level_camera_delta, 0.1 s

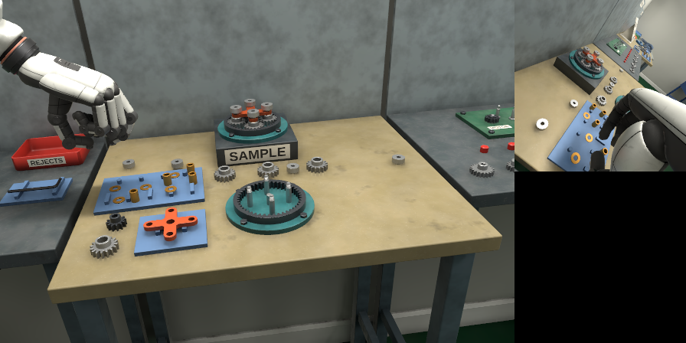R -311 337 758, 3 100 0, 98 -3 19, 10, tips 24 44 155, 25 89 156, 9 61 105, -14 57 94, -30 55 84. Base. Camera 1289, -3 47 88, 100 6 0

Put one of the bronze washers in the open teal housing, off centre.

R500520500500500500499t500500500i500500501m500500499r500500499l500500500
